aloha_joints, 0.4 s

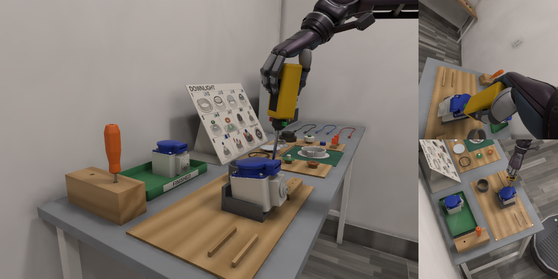R joints 71 126 -64 120 125 -57 -43, 276 -420 262, 12 -6 -99, 84 54 6, 37, tips 13 14 105, 17 63 105, 3 65 106, -11 65 102, -23 60 92. Torso joints 645. Base. Camera 268 138 283, 28 -93 -23, -96 -29 0
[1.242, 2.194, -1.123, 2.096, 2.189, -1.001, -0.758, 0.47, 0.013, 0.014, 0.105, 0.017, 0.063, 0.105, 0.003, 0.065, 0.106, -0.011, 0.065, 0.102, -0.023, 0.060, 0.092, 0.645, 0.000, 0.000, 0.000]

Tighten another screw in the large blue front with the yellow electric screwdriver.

[1.263, 2.207, -1.138, 2.106, 2.197, -1.002, -0.795, 0.28, 0.012, 0.036, 0.100, 0.016, 0.053, 0.103, 0.003, 0.057, 0.104, -0.010, 0.062, 0.102, -0.023, 0.060, 0.092, 0.645, 0.000, 0.000, 0.000]
